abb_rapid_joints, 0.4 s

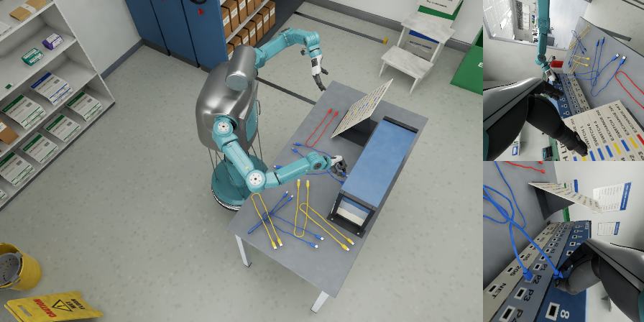R joints 83 45 -72 87 68 -43 -38, 673 -217 1019, 61 -19 -77, 36 93 6, 4, tips 12 32 124, 16 56 126, 7 45 62. L joints 89 64 -49 117 99 -71 -48, 483 222 1175, 61 0 -79, 0 100 1, 96, tips 15 12 123, 21 -106 124, 4 -106 125. Torso joints 297. Base. Camera 560 -1117 2526, -22 47 -85, 95 30 -9
T_ROB_R: MoveAbsJ [83.0,45.3,-72.1,86.9,67.8,-42.9,-37.7], vmax, fine, tool0;
T_ROB_R: g_MoveTo 3.7;
T_ROB_R: Set_thumb [12.3,32.1,124.3];
T_ROB_R: Set_index [16.0,56.3,125.6];
T_ROB_R: Set_middle [6.7,45.3,62.4];
T_ROB_L: MoveAbsJ [88.6,64.3,-48.6,117.3,99.5,-70.8,-48.4], vmax, fine, tool0;
T_ROB_L: g_MoveTo 96.0;
T_ROB_L: Set_thumb [15.2,12.0,123.1];
T_ROB_L: Set_index [21.2,-105.7,124.2];
T_ROB_L: Set_middle [4.1,-106.2,125.3];
Set_torso [296.7];
Set_base [0.0,0.0,0.0];

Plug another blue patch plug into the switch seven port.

T_ROB_R: MoveAbsJ [83.2,44.1,-72.0,83.9,69.6,-42.5,-40.5], vmax, fine, tool0;
T_ROB_R: g_MoveTo 0.0;
T_ROB_R: Set_thumb [14.7,46.7,119.7];
T_ROB_R: Set_index [18.8,41.3,120.3];
T_ROB_R: Set_middle [6.7,44.7,63.0];
T_ROB_L: MoveAbsJ [88.6,64.1,-48.6,117.2,99.4,-70.9,-48.4], vmax, fine, tool0;
